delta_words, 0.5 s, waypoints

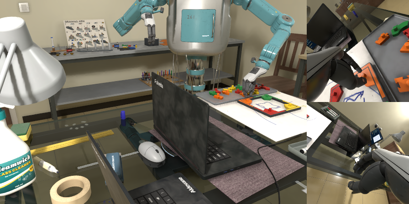R -14 179 1293, 0 100 0, 9 0 -100, 31, tips 15 24 124, 24 70 125, 6 70 125. L 465 423 1156, 1 100 1, 83 -1 56, 8, tips 15 -29 124, 16 -61 125, 7 -44 71. Base. Camera 469, 0 37 93, 100 1 0

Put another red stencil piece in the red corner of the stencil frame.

R right 0 open 1t500500500i500500500m500500500 L right 103 up 6 away 171 cw 6 tipleft 1 open 4t500502500i499496500m500500504 B500500500
